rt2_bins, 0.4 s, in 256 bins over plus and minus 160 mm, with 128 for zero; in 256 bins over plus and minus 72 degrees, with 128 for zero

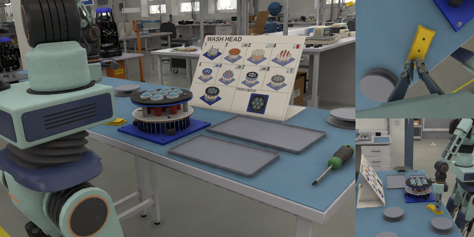R 309 320 35, 0 0 -100, -50 -86 0, 9. Base. Camera -334 -738 371, 67 68 -30, 70 -71 -6

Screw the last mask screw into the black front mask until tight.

0 128 127 137 128 128 129 255 128 128 128
